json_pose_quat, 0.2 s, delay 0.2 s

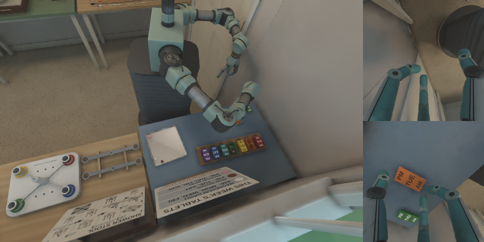R 479 -273 44, -1 0 -100, -40 92 0, 61, tips 0 -85 146, 13 7 146, -13 8 146. L 455 23 99, 0 0 -100, -88 -47 0, 61, tips 0 85 146, 13 -8 146, -14 -7 146. Base. Camera 53 -835 959, 7 47 -88, 100 0 7
{"right": {"position": [0.479, -0.273, 0.044], "rotation": [0.003, 0.203, -0.979, -0.002], "gripper": 0.061, "thumb": [0.000, -0.085, 0.146], "index": [0.013, 0.007, 0.146], "middle": [-0.013, 0.008, 0.146]}, "left": {"position": [0.455, 0.023, 0.099], "rotation": [0.001, -0.857, 0.516, 0.000], "gripper": 0.061, "thumb": [0.000, 0.085, 0.146], "index": [0.013, -0.008, 0.146], "middle": [-0.014, -0.007, 0.146]}, "base": [0.000, 0.000, 0.000]}

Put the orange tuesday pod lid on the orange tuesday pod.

{"right": {"position": [0.479, -0.273, 0.018], "index": [0.013, 0.008, 0.146], "middle": [-0.013, 0.008, 0.147]}, "left": {"index": [0.013, -0.007, 0.146]}}
